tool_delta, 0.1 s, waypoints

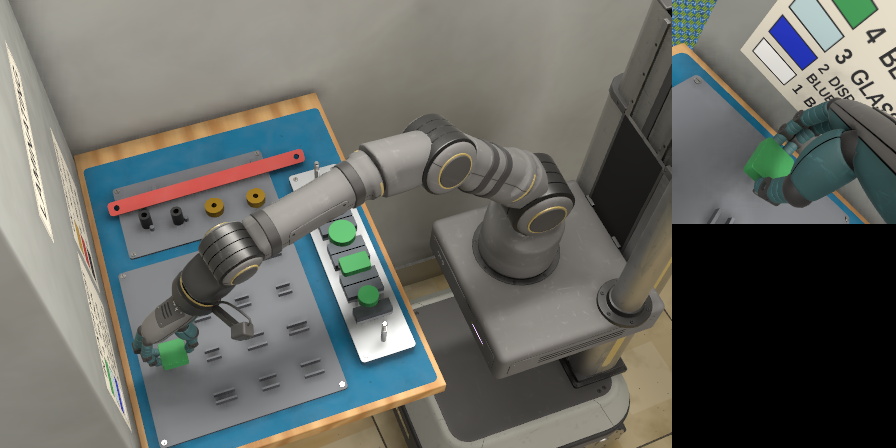R -230 1109 525, 0 100 0, -95 0 -30, 32, tips 13 17 104, 20 61 105, 6 61 106. Base. Camera 1980, 0 83 55, 100 0 0

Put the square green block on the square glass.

R440406490500500500486t500510498i499495499m500495498 B501500500
